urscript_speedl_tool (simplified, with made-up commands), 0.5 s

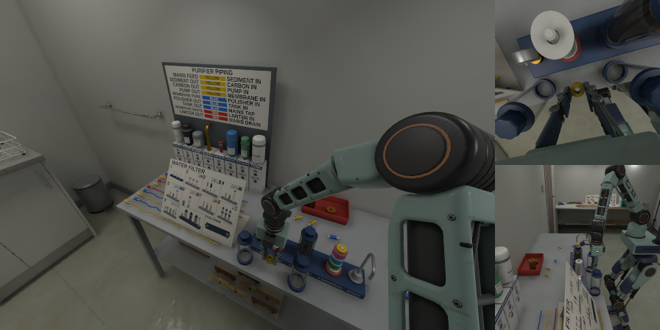R 83 653 382, 0 100 1, 90 0 -44, 31. Base. Camera 741, 0 55 84, 100 0 0

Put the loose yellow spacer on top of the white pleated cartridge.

speedl(in_tool([0.049, -0.001, -0.172, 0.00, 0.00, 0.00]), a=5)
rq_move(226)
set_base([0.000, 0.000, 0.000])
